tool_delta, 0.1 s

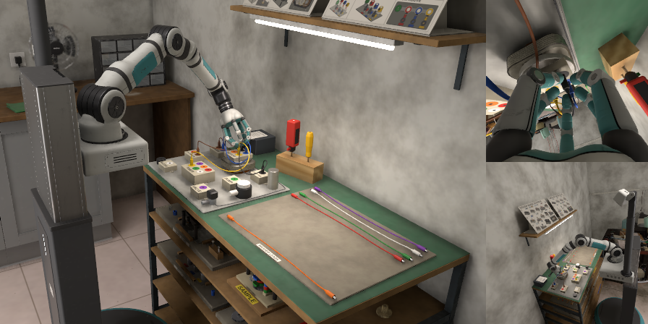R 11 704 1910, 42 81 -42, 58 -59 -56, 28, tips 0 -23 147, 20 -6 146, 12 18 146, -13 17 146, -20 -6 146. Base. Camera 817, 1 38 92, 100 -2 0

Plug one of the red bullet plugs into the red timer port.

R500499500500500500501t500501499i500500501m500501500r500501501l499499501 B500500500
